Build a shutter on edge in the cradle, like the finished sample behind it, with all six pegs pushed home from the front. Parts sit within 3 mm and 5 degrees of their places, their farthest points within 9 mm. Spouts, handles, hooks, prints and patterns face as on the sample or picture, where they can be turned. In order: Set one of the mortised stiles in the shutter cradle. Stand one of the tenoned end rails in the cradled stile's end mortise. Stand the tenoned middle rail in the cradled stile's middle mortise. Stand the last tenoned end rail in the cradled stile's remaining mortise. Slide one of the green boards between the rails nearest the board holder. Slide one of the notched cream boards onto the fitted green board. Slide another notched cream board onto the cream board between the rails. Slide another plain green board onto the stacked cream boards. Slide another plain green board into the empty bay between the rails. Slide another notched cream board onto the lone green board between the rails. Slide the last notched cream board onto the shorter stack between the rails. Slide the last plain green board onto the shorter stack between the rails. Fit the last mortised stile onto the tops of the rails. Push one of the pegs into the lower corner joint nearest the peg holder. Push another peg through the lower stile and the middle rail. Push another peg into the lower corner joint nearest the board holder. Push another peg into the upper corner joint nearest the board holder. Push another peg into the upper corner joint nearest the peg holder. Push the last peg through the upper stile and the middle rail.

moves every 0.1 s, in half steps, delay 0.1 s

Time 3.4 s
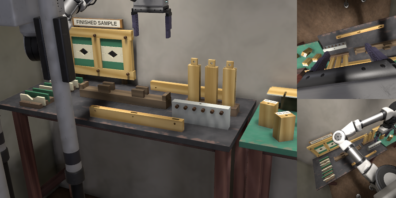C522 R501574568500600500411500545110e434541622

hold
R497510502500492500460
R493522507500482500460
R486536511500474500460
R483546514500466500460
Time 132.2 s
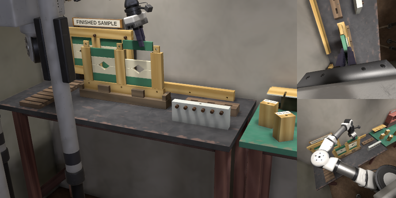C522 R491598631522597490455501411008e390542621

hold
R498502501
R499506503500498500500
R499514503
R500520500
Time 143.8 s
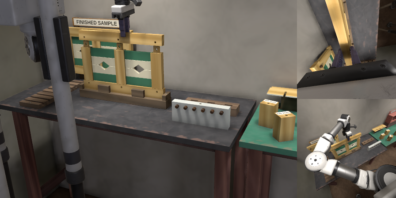C522 R472588641501600504455505411024e385536617

R497496499511498495500
R497496499e489518502
R499496498502500499500
R500498500
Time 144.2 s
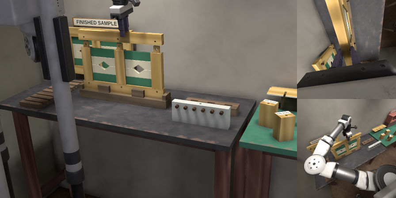C522 R472587641505599510456511411024e382538616

hold
hold
hold
R500502500501500502500
R500504500504500502500
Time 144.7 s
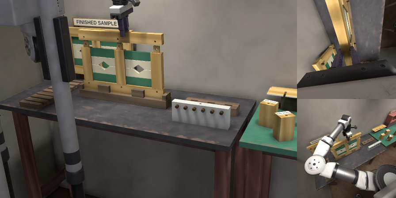C522 R472587641505599511456512411024e381540617

R502506499
R500506500
R500508500
R500506500
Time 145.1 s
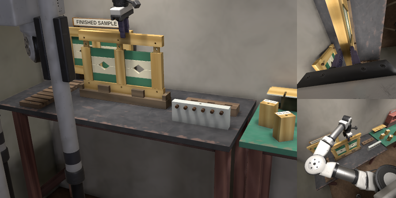C522 R472588641504599512456513411024e382539617

hold
hold
R500502500500502500500
R498504501499502498500
R498506501
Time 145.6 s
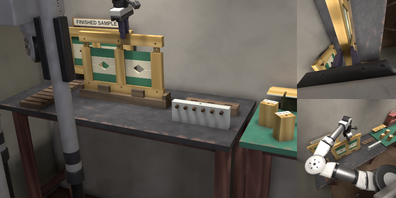C522 R472589641505599512456513411024e381540617

R500508500
hold
R500502500500500500500
hold
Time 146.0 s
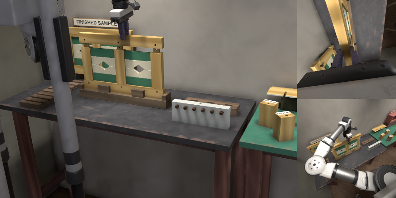C522 R472590641505599511456512411024e381541617

hold
hold
R500504500495500503500
R500510500489500505500
R500514500485500507500
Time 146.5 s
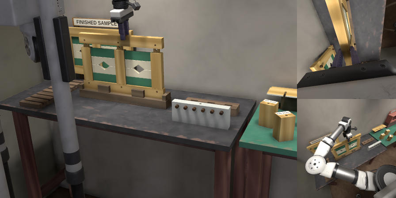C522 R472591641504600509456510411023e382541617

R500514500485500507500
R500518500
R502522499
R502524499
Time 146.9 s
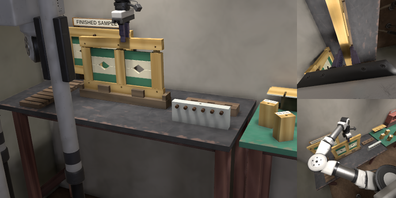C522 R472594641501600501456501410023e384543619

R500524500498502501500
R500520500
hold
hold
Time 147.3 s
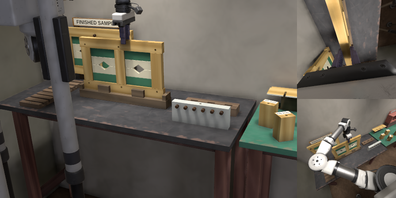C522 R472596641499600502455502410023e385543620

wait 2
R501524502496500498500
R501528502
R501530502
hold
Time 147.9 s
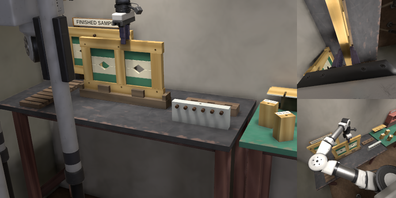C522 R472596641500600503455502411023e385544620

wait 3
R500514500
R499504498496500498523
R500500500
hold
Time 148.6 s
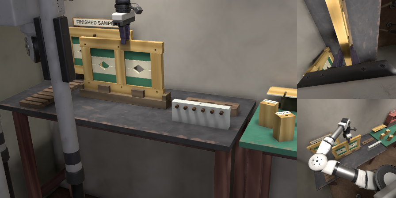C522 R472596641499600502455502411024e385543619

hold
hold
hold
hold
hold
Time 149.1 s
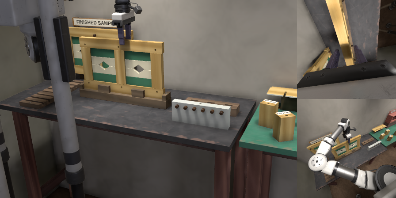C522 R472596641500600501455501411046e384544619

R500482500500500500488
R500462500
R500448500
R502450499
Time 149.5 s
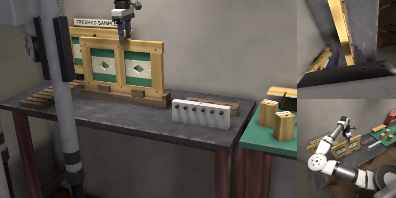C522 R472590641501600501456501410043e385542619

R502468499
hold
hold
hold
hold
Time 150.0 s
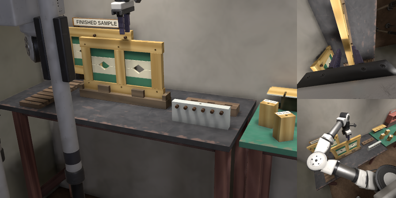C522 R472585641500600501455501410034e386539618

hold
B496502500
B486508500
B473516500
B461523500
B453528501
